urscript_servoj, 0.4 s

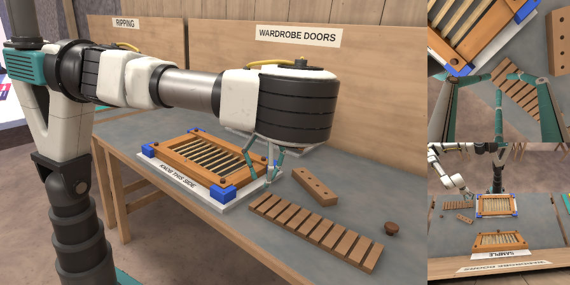R joints 75 98 -79 117 -91 83 -74, 341 -443 97, -1 0 -100, 6 -100 0, 41, tips 0 -27 199, 23 14 199, -24 14 199. Torso joints 317. Base. Camera -345 -696 549, 77 48 -42, 53 -85 0
servoj([1.3113, 1.7066, -1.3748, 2.0425, -1.5911, 1.4484, -1.2842])
rq_move(195)
set_thumb([0.000, -0.027, 0.199])
set_index([0.023, 0.014, 0.199])
set_middle([-0.024, 0.014, 0.199])
set_torso([0.317])
set_base([0.000, 0.000, 0.0000])

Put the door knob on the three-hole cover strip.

servoj([1.3932, 1.7164, -1.4599, 1.6766, -1.5618, 1.4469, -1.7302])
rq_move(192)
set_thumb([0.000, -0.028, 0.199])
set_index([0.025, 0.014, 0.200])
set_torso([0.320])
